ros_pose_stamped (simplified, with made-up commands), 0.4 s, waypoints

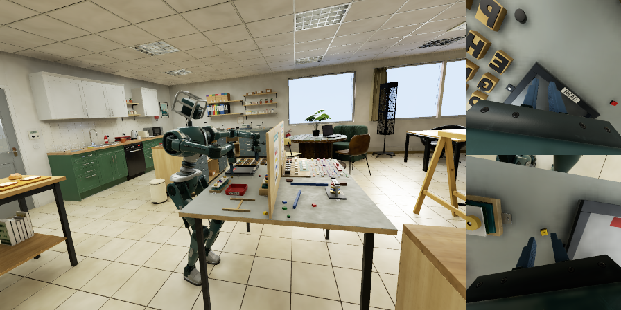R 303 123 51, 0 0 -100, -53 85 0, 30. L 391 453 91, 0 -1 -100, 62 -79 0, 20. Base. Camera 1081 -1284 492, -47 87 -19, 88 46 -7
right_pose: {position: {x: 0.3027, y: 0.1229, z: 0.0513}, orientation: {x: -0.277, y: 0.961, z: -0.001, w: 0.002}}
right_gripper: {position: 0.0300}
left_pose: {position: {x: 0.3908, y: 0.4525, z: 0.0910}, orientation: {x: 0.945, y: 0.327, z: -0.002, w: 0.003}}
left_gripper: {position: 0.0200}
base: {forward: 0.0000, left: 0.0000, turn_left: 0.000}

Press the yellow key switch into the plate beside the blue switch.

right_pose: {position: {x: 0.3029, y: 0.1224, z: 0.0513}, orientation: {x: -0.274, y: 0.962, z: -0.001, w: 0.002}}
left_pose: {position: {x: 0.3992, y: 0.5023, z: 0.0917}, orientation: {x: 0.937, y: 0.348, z: 0.000, w: 0.000}}
base: {forward: -0.0001, left: 0.0000, turn_left: 0.000}
